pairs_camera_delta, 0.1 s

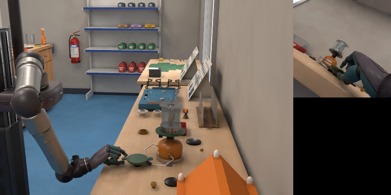R -96 252 1348, 90 30 32, 37 -92 -15, 8, tips 15 31 124, 16 63 125, 6 44 75, -10 40 66, -21 39 60. Base. Camera 632, 0 -96 -27

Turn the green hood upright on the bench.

position x=+0 y=+0 z=+0 grip=-4 thumb thumb_x=+0 thumb_y=+4 thumb_z=+0 index index_x=+0 index_y=-4 index_z=+0 middle middle_x=+0 middle_y=+0 middle_z=+1 ring ring_x=+0 ring_y=+0 ring_z=+1 little little_x=+1 little_y=+0 little_z=+0 | base forward=+0 left=+0 turn_left=+0.0
